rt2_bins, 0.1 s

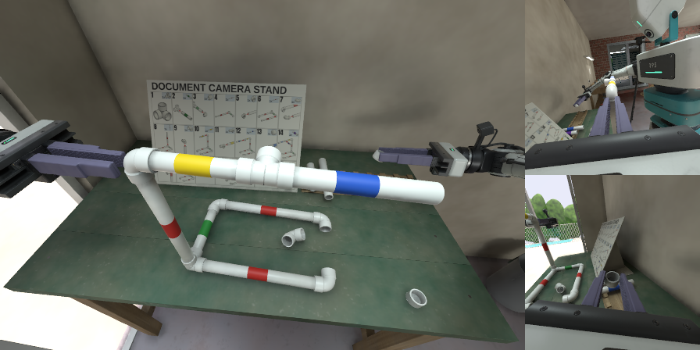R 558 -443 162, 50 84 -19, 81 -54 -24, 34. L 410 158 341, -32 -95 0, -95 32 0, 12. Base. Head -10 44. Camera 151 -14 537, 71 -12 -69, -17 -98 0

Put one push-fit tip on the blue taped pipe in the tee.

0 118 132 134 126 130 140 255 128 128 128 128 128 128 231 128 128 128 128 128
